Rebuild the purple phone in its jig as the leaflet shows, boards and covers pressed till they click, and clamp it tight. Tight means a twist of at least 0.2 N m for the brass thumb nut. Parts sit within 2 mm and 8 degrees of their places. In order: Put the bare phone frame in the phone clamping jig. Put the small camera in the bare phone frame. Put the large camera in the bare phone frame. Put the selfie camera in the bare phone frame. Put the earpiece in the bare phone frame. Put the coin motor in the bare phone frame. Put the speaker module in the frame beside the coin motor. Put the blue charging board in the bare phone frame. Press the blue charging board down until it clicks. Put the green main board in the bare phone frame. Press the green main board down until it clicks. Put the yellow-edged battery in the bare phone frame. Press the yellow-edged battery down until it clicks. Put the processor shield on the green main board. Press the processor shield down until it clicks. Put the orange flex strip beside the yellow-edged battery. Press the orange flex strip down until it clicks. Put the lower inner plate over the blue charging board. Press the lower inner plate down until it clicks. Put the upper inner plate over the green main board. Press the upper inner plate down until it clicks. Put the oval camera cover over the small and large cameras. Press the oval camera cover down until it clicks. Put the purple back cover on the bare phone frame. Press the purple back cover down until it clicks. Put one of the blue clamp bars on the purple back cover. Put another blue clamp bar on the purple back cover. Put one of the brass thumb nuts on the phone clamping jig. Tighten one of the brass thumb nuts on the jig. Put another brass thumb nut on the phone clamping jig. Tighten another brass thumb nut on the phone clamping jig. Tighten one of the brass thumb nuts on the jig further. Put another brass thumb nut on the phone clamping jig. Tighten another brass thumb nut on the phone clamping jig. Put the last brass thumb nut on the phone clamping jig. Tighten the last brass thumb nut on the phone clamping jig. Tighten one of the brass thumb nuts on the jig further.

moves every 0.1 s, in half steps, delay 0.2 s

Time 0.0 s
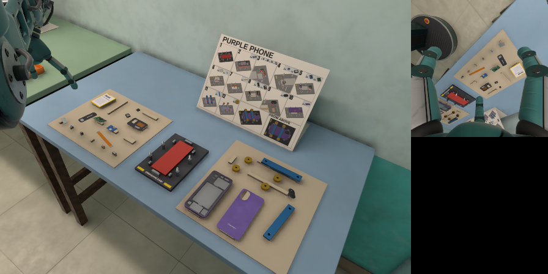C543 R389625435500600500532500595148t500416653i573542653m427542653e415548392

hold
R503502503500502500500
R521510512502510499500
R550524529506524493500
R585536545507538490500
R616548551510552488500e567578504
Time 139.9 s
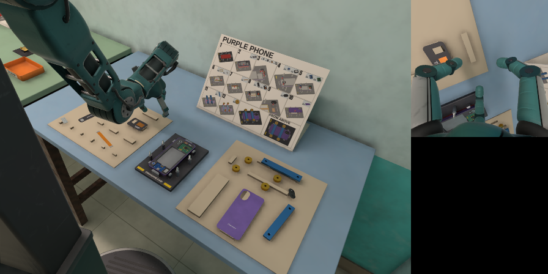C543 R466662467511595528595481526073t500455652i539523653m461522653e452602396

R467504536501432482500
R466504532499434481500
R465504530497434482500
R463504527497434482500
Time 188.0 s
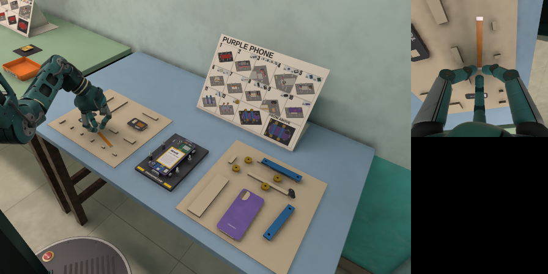C543 R416674445500600500402500479012t500486653i512507652m488507653e398610376

R500510500
hold
hold
Rt500503500i498499500m502499500
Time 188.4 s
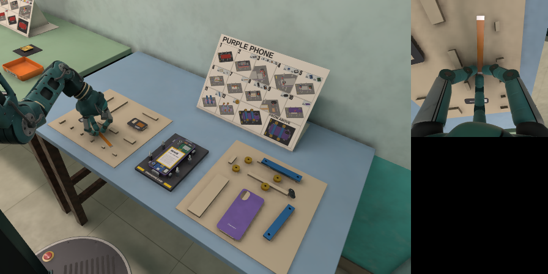C543 R416675445500600501402500479011t500486652i512507652m488507652e398609376

Rt500505500i496498500m504498500
hold
Rt500505500i496498500m504498500
Rt500504500i496498500m504498500
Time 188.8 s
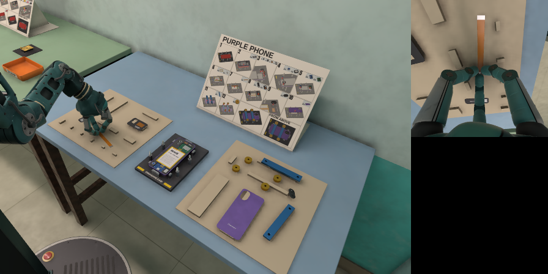C543 R416675446500600501402500479004t500491652i509505652m491505652e398609376

Rt500504500m504498500
Ri496498500m504498500
R499508498498500501500t500504498i496498498m504497498
Rt500505498i494497497m506497497
hold
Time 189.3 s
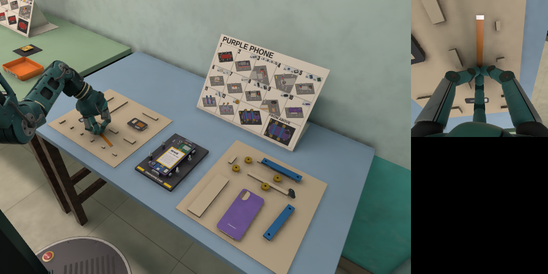C543 R416675446500600501402501479000t500492653i508504653m493504653e398609376

hold
R499486496
R504460495498502499500
R527432493500514500500t500505497
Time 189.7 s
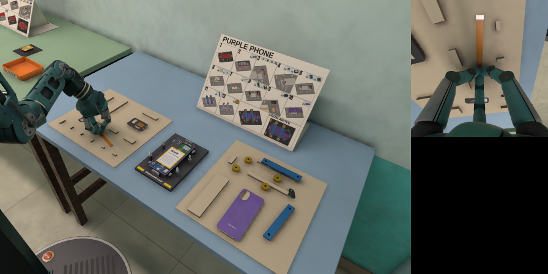C543 R416675445500600501402500479000t500493653i508504653m493504653e398610376

R553426482500530500500
R580448473500542500500
R598476467500548500500
R607494466500554500500
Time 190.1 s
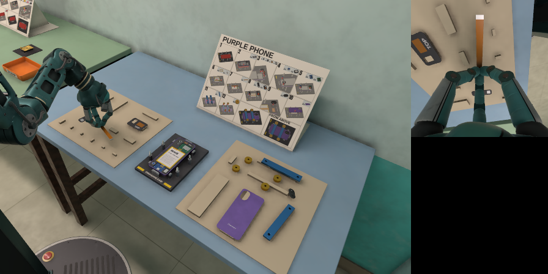C543 R423662443500600501400500493000t500493653i507504653m493504653e400609376

R608500464498560499500
R605500465498562499500
R605500465498562499500
R605500465498562499500
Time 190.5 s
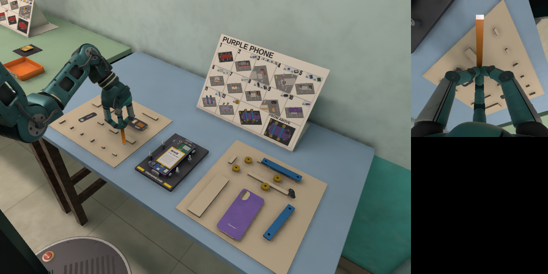C543 R446660436499600501406499533000t500493653i507504653m493504653e406608381

R608500464499560498500
R608500464499558498500
R605500465498554499500
R596502469500544500500
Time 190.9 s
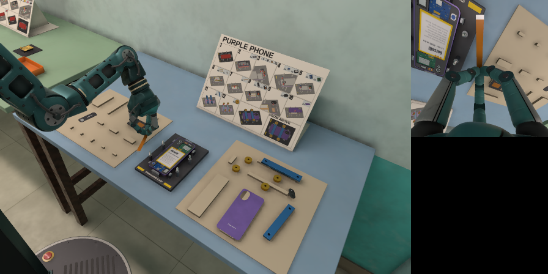C543 R468660428500600500429499571000t500493653i507504653m493504653e419603388

R583506471501534498500
R557514481499522498500
R532518488499514498500
R514514496
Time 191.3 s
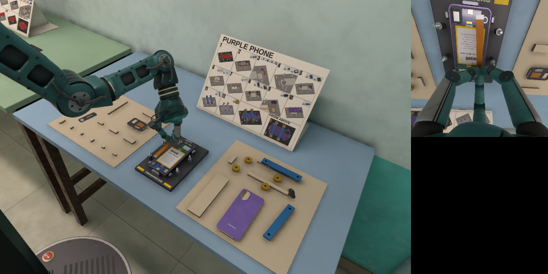C543 R487662422500600500454499589000t500493653i507504653m493504653e432596393

hold
hold
hold
R499508502
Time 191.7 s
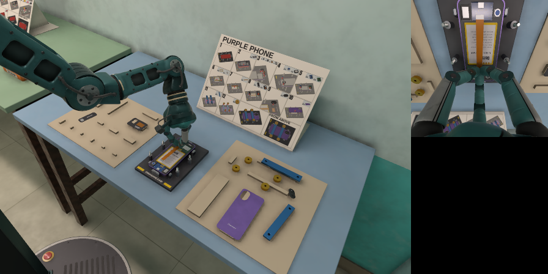C543 R490664421500600500457500590000t500493653i507504653m493504653e434595394

R501516502
R501522502
R501522502
R500516500
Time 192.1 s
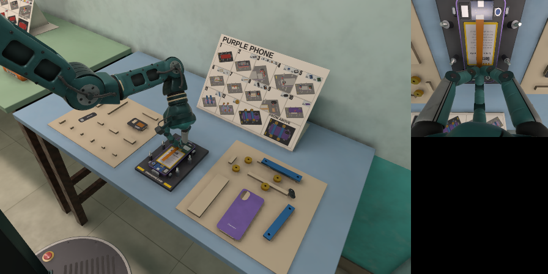C543 R490666422500600500457500590000t500493653i507504653m493504653e435594395

R500508500t500505498
Rt500503499i496498498m504498498
Rt500499499i500500499m500500499
Rt500496499i502501499m497501499
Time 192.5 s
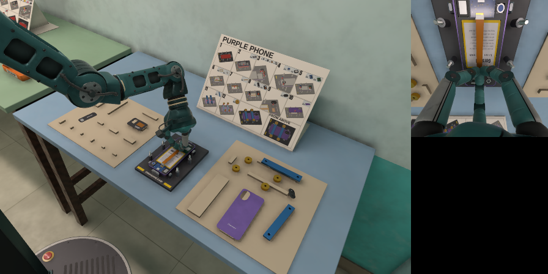C543 R490669422501600500457500590000t500493653i507504653m493504653e435594395

hold
Ri502501500
hold
Rt500499501
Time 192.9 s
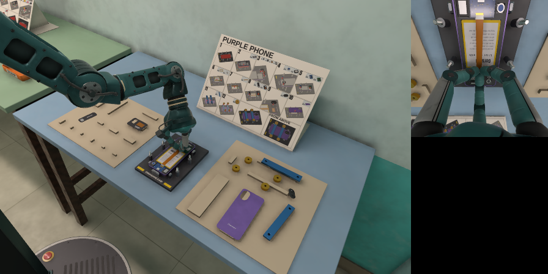C543 R490669422501600500457500590004t500490652i509505652m491505652e435594395

hold
hold
R500496500
R498490493t500503500i498499500m502499500
R478492461t500505500i496498500m504498500
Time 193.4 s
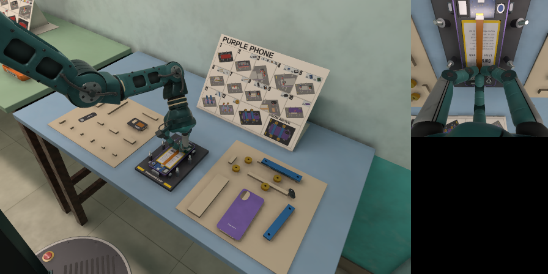C543 R490669422501600500457500590006t500489653i510506652m490506652e435594395

R459500432t500506500
R466506445i496498500m504498500
R486508477t500504498i496498498m504498498
R501512498t500506497i494496497m506496497
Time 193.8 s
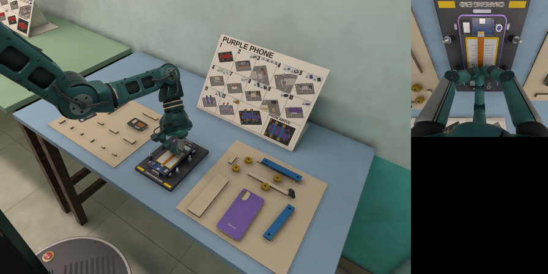C543 R485668413500600500457500590001t500492654i508505653m492504653e427602386

R501514502499500502500
R501516502
R502520501
hold
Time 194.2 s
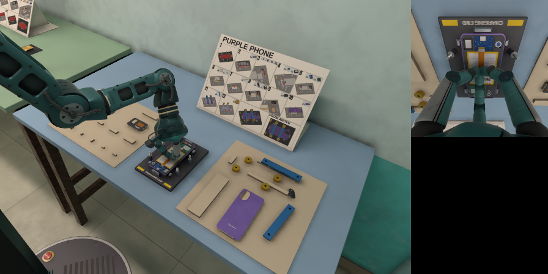C543 R484669412500600500457500590000t500493653i507504652m493504653e427601386

hold
R502506501t500503498i497498498m503498498
R500492500t500498499i500500499m499501500
R500476500t500496499i503502500m496502500
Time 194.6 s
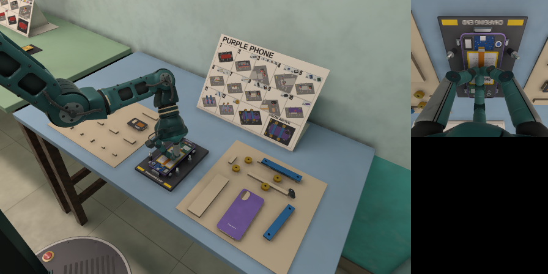C543 R484669412500600500457500590000t500493653i507504652m493504652e427601386

R500462500t500496499
R498472499
R498488499t500499500m499500500
hold
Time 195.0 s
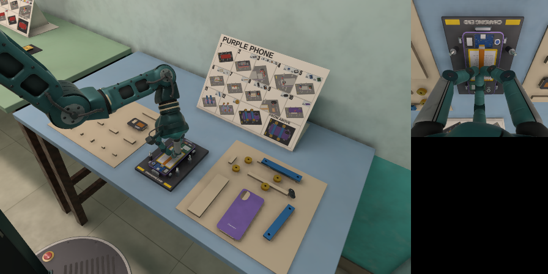C543 R485664412500600500457500590005t500489652i509505652m490506652e427602385

hold
hold
hold
R501516502t500505500i496498500m504497500
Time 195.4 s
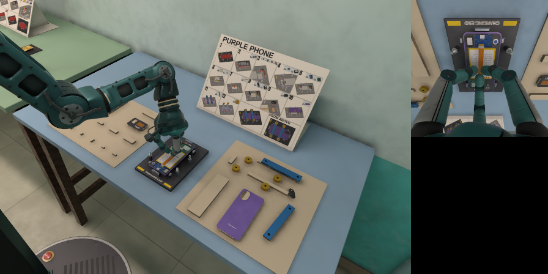C543 R485663412500600500457500590007t500488652i510506652m490506652e427602385

R505532505
R503530503t500505500i496497500m504497500
R502520501t500501500i498499499m502499499
R499510498t500504498i494497497m506497497
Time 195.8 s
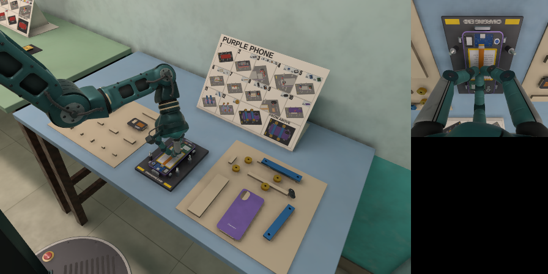C543 R485667413500600500457500590001t500492653i508505653m492504653e428601386

R497504495t500505498
R495504495500496500500
R494504492t500504498
R494504492500496500500
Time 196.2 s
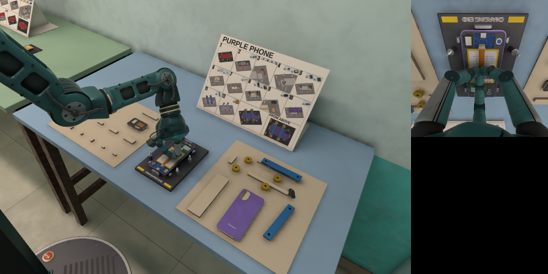C543 R485669412500600500457500590000t500492653i507504653m493504653e427601386

R494506492
R497508497
R499512498
R498516499
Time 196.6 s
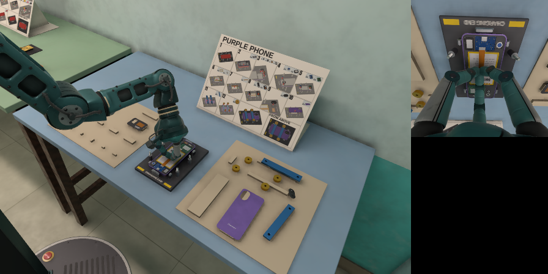C543 R484669411501600501455499589000t500492653i507504653m493504653e426602385

R498518499
hold
hold
R499506498t500502498i497498498m503498498
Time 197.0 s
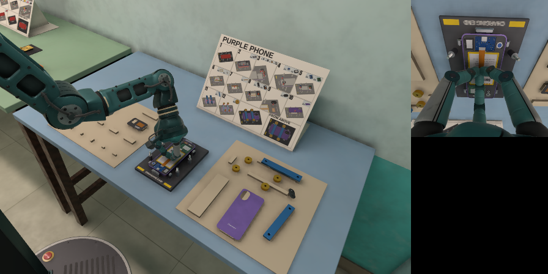C543 R484669412501600501455500589000t500492653i507504652m493504652e426602385

R499490498t500499499i500500499m500500499
R499474498t500497500i503502500m497501500
R498462499t500497500
R496472499
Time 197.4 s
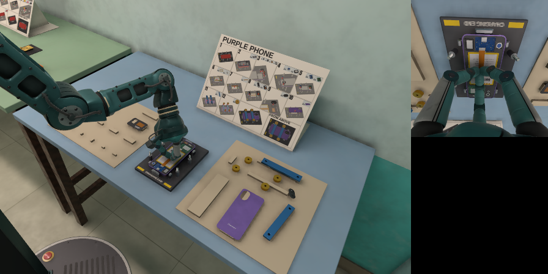C543 R485667411500600501455500589002t500491652i508505652m492505652e426603384

hold
hold
hold
hold
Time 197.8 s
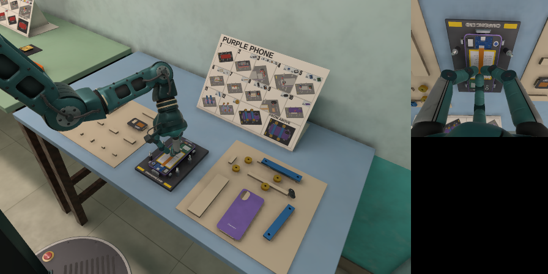C543 R484663411500600500455500589006t500489652i510506652m491505652e425603384

hold
R478496512500498500500t500494500i505503500m495503500
R452492530500492500500t500489500i509505500m490506500
R422494549500484500500i509505500m491505500
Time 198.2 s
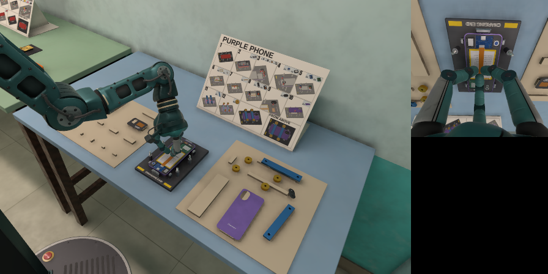C543 R483663412500600501454500589007t500488652i510506652m490506652e425603384

R400498561500478500500
R391502571501472498500
R392502574502468499500
R392502574504466501500
